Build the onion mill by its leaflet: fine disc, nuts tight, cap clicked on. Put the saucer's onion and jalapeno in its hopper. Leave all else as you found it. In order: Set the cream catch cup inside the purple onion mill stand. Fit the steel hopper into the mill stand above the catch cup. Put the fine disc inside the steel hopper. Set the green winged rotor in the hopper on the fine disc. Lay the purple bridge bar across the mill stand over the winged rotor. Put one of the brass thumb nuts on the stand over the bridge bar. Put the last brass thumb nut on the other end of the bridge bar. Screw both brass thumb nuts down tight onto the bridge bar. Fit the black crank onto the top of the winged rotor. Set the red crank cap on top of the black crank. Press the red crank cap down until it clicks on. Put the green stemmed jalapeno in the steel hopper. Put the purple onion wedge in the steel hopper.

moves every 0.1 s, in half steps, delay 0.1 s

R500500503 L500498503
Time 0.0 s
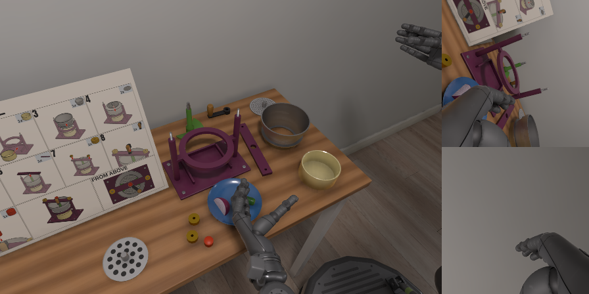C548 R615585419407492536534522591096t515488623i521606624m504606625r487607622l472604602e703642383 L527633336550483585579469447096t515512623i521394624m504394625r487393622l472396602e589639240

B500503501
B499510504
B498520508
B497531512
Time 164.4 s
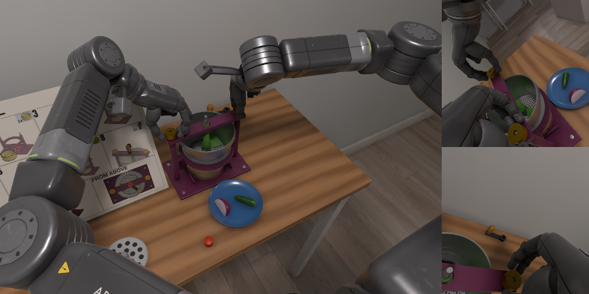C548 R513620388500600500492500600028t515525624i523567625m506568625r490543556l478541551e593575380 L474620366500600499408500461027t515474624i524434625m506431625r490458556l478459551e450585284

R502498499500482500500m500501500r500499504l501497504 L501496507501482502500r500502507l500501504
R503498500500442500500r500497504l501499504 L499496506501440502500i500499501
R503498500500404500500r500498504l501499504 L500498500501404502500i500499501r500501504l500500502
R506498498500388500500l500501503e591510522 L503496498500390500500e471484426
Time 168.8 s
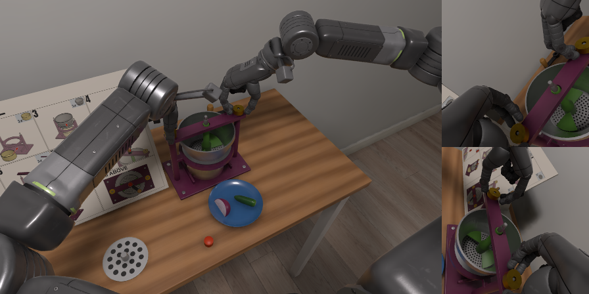C548 R514620388501600500400501509027t514525624i524567625m506567625r490541559l478541552e615580384 L474620367500600500521500402029t515476624i524431625m507432625r490458560l478460555e444580271

R502498499501394502500r500499504 L501498502500394500500r500501502l501500502
R502498499501400502500t501503500i500498500m500498500r500500505l500499505 L502498499500398500500t500497500i500504500m500504500r500501505l500501504
R500496497501434502500t500505500i500497501m500496501 L502496499498434501500t499500500i500505500m500505500
R502498499500484500500i500497500 L502496499498482501500t500499500i500503500m500502500
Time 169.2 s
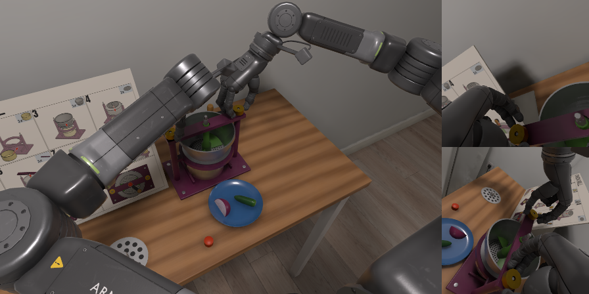C548 R513620388500600500415500447025t515526624i524567625m506567625r490540565l478539558e607585383 L474620367501600501577500436026t515475624i524433626m507434626r490460565l479461559e449579283

R502498499500540500500t500501500i499500500m500501500 L500498497498540501500t501495499i499501499m500501499r499500500
R503498498502582499500t500506498i499498499m500499499r500500499l501500499 L502498496500582500500t501488498i499503499m500503498r500500497l501499498e474504442
R503498498500602500500t501513497i499495499m500496498r500500497l501500497 L500498497500602500500t501483495i499506498m499506497
R500498497501604502500t503516495i499493498m500493497 L499498498500606500500r500500497l501500497e476502435
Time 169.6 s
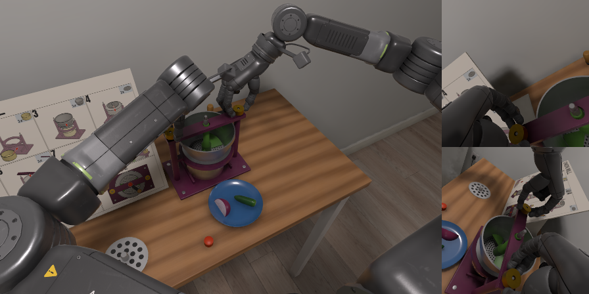C548 R514620388501600500403501474022t514529624i524566625m506566625r490541565l479539559e610585384 L475620367500600500555500417021t517472624i523437625m506436625r490460564l479461558e447579280

R499498498500602503500m499492497r500500497l501500497e520480502 L497498500500604500500t497485495i500506498m500508497r500500497l500500498
R500498500500604500500t504516496i499493498m499491497r500500497 L498496501502604499500t494486496r500500497l500500498
R500498500498604501500l501501498 L496496501502604499500r500500497l500500498
R498496501500604500500t506515496r500500497l500500498 L496496501502602499500t490487496r500500497l501499498
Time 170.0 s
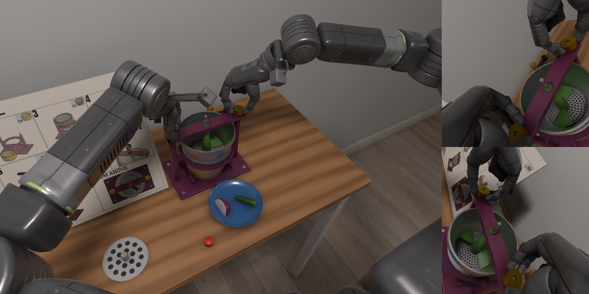C548 R514620387500600500408500540019t512530624i524564625m506565625r490540561l479539555e615580384 L475620366500600499491499400016t523469623i524438624m506437624r490460561l479460556e444580270

R501496502500604500500l500500498 L498496501502602499500
R501498502500608500500 L498496501502608499500t485489496r500499498l500499498
R501498502500616500500t508516495r500501498l500501498e410486480 L494496502502616499500
R501496502502606499500 L492496503502606499500t491490497m500506498r499499498l500500498
